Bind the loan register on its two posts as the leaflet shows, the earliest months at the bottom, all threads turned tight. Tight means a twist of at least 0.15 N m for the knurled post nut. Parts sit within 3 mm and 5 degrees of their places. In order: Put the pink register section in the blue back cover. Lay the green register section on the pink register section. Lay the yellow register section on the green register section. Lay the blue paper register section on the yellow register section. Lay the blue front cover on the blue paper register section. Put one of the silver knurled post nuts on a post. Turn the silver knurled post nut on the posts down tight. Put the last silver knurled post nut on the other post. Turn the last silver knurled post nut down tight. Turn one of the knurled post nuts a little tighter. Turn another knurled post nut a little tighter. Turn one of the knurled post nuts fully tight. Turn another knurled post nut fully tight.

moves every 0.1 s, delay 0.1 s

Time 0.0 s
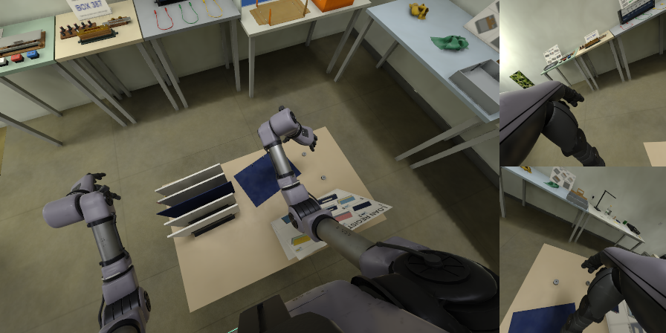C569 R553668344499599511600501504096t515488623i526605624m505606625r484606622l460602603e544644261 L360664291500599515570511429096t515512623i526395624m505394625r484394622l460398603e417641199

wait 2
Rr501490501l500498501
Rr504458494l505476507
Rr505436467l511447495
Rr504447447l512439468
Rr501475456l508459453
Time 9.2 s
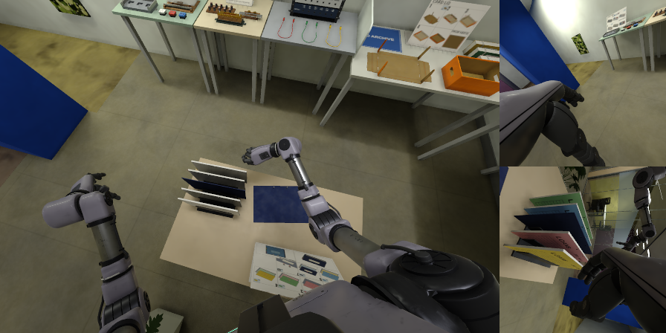C569 R500690341447565555429500430040t515519624i523575625m505575626r489540566l473537560e564648256 L362663289500599515572511431096t515512623i526395624m505394625r484394622l460398603e420640201

B493465561
B494472549
B496482533
B498491517
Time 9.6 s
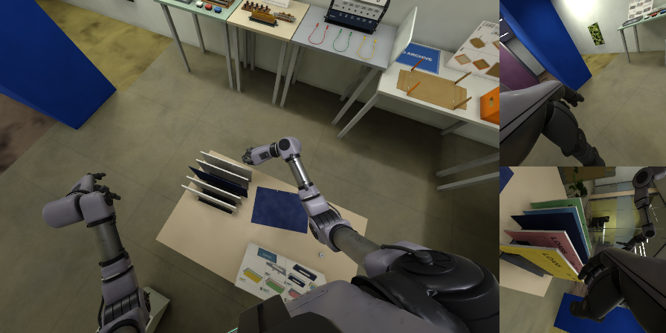C569 R498688338448565556427500431040t515519624i523575625m505575626r489540566l473537560e561646253 L359662289500599515571511430096t515512623i526395624m505394625r484394622l460398603e416639198

B498495509
B494492517
B488484534
B482476550
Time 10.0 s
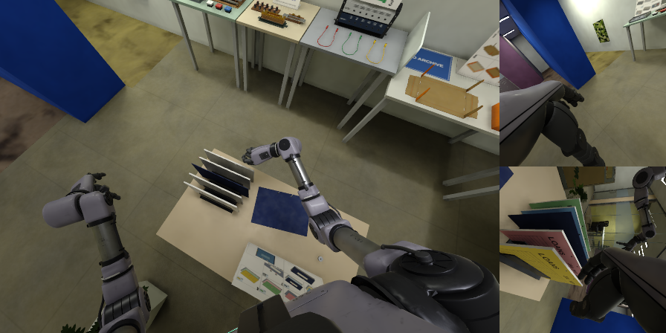C569 R499691338447564555428500431040t515519624i523575625m505575626r489540566l473537560e563649253 L360664288500599515571511430096t515512623i526395624m505394625r484394622l460398603e418642198

B478469562
B476466569
B476464573
B476465572
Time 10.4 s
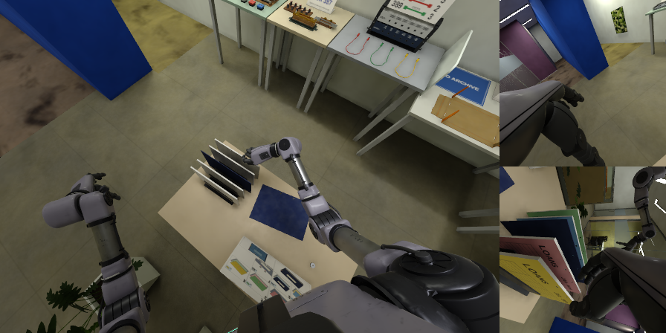C569 R499689340447565555428500431040t515519624i523575625m505575626r489540566l473537560e562647255 L360662290500599515571511430096t515512623i526395624m505394625r484394622l460398603e416640202

B478468564
B482473554
B487480541
B492488526
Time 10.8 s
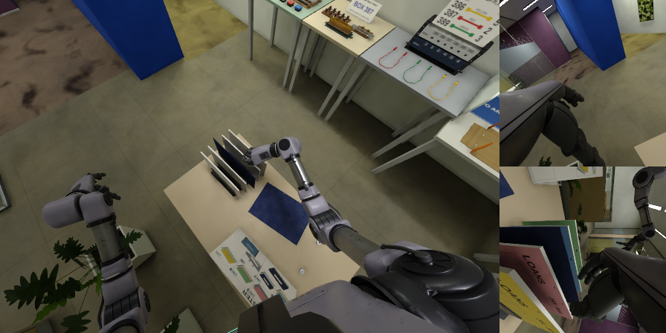C568 R501691340447565555428500431040t515519624i523575625m505575626r489540566l473537560e565649256 L362664290500599515571511431096t515512623i526395624m505394625r484394622l460398603e420642201

hold
hold
hold
hold
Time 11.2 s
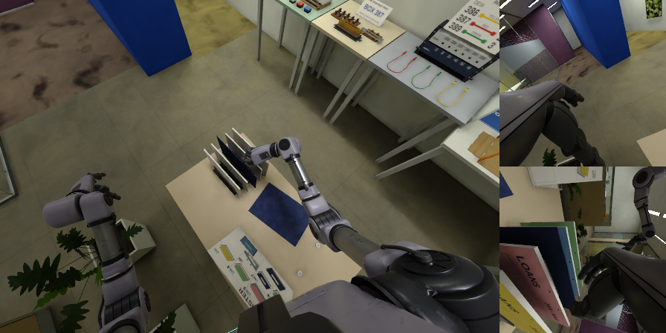C568 R500689343448564556426500432040t515519624i523575625m505575626r489540566l473537560e563647257 L361662295500599515570511429096t515512623i526395624m505394625r484394622l460398603e418640203

hold
hold
R497504504497500497500i500499500m500499500
R494509509493500494500t500504500i500496500m500495500
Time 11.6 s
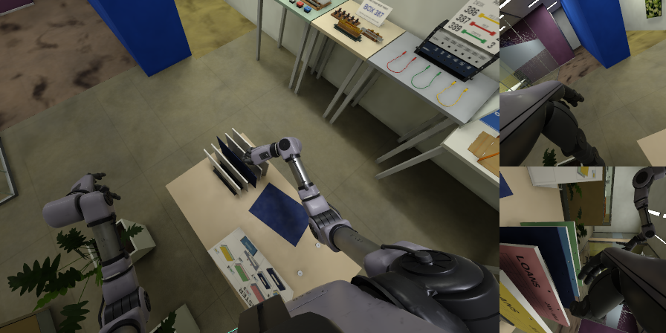C568 R500690343449566555427500432040t515519624i523575625m505575626r489540566l473537560e562647258 L361662295500599515570511429096t515512623i526395624m505394625r484394622l460398603e418640203

R489513515489501490500t500505500i500495500m500494500
R488517517487501488500i500495500m500494500
R486519517487501488500t500504500i499495500m500494500
R487520517489501489500t500503500i499495500m500494500
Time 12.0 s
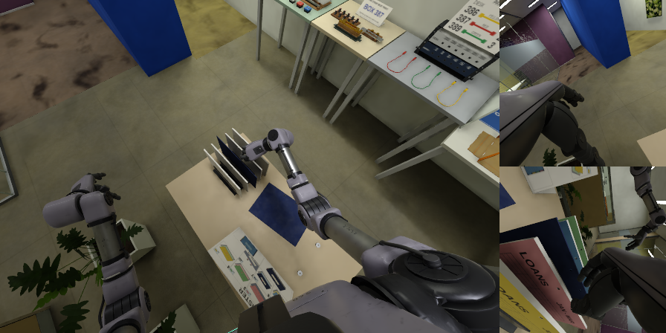C568 R497696348459579545426500433030t515524624i522570625m505568626r489540566l473537560e553643267 L361662295500599515570511429096t515512623i526395624m505394625r484394622l460398603e418640203

R488521516492501492500t500503500i499495500m500494500
R490522512t500504500i499494500m500494500
R494518507t500504500i499494500m500494500
R496511503500500499500t500504500i499494500m500494500
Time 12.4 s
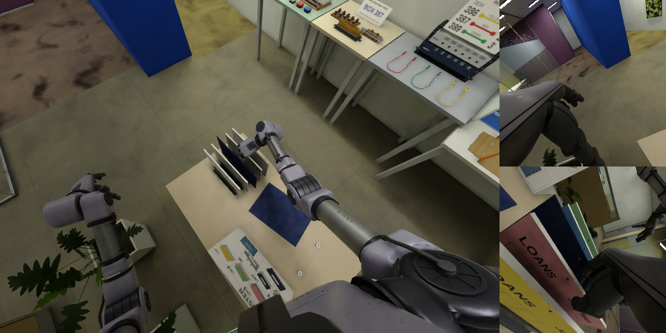C568 R492706354466586537425500433018t515528624i522562626m505560626r489540566l473537560e542630284 L361662295500599515570511429096t515512623i526395624m505394625r484394622l460398603e418640203

R498505502t500504500i499494499m500494499
Rt500504500i499494499m500494499
Rt500504500i499495500m500494500
Rt500504500i500496500m500499500
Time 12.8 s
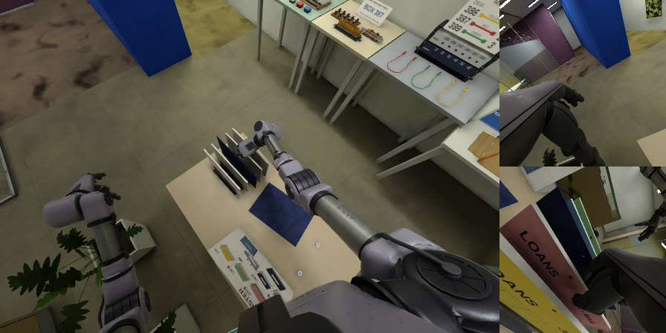C568 R491707354467587537426500433008t515532624i521556625m505555626r489540566l473537560e541628286 L361662295500599515570511429096t515512623i526395624m505394625r484394622l460398603e418640203

Rt500505500i500496500m500501499
Rt500503500i500499500
Rt501513496i499492497m500490496r500500499l500500499
Rt503526488i499485493m500483492r500500497l500500497
